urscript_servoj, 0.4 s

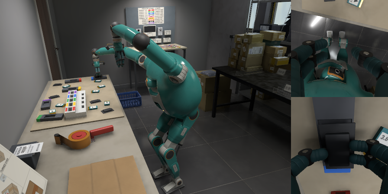R joints 63 102 -57 45 -67 84 61, 378 -751 48, 0 0 -100, 15 99 0, 30, tips 0 -26 130, 12 22 131, -12 22 130. L joints 152 41 -78 90 -50 98 -4, 370 -41 309, 0 0 -100, 0 -100 0, 38, tips 0 28 145, 12 -27 146, -12 -27 146. Torso joints 398. Base. Camera 789 1297 637, -38 -84 -38, -90 42 -3
servoj([1.0952, 1.7843, -0.9899, 0.7847, -1.1718, 1.4702, 1.0564]) # right
rq_move(194) # right
set_thumb([0.000, -0.026, 0.130]) # right
set_index([0.012, 0.022, 0.131]) # right
set_middle([-0.012, 0.022, 0.130]) # right
servoj([2.6559, 0.7133, -1.3656, 1.5691, -0.8805, 1.7131, -0.0700]) # left
rq_move(178) # left
set_thumb([0.000, 0.028, 0.145]) # left
set_index([0.012, -0.027, 0.146]) # left
set_middle([-0.012, -0.027, 0.146]) # left
set_torso([0.398])
set_base([0.000, 0.000, 0.0000])

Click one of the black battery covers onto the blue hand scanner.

servoj([1.1385, 1.7819, -1.0417, 0.7691, -1.1696, 1.4640, 1.0704]) # right
rq_move(224) # right
set_thumb([0.000, -0.023, 0.129]) # right
set_index([0.012, 0.019, 0.129]) # right
set_middle([-0.012, 0.020, 0.129]) # right
servoj([2.6576, 0.7127, -1.3651, 1.5670, -0.8798, 1.7152, -0.0704]) # left
set_torso([0.397])
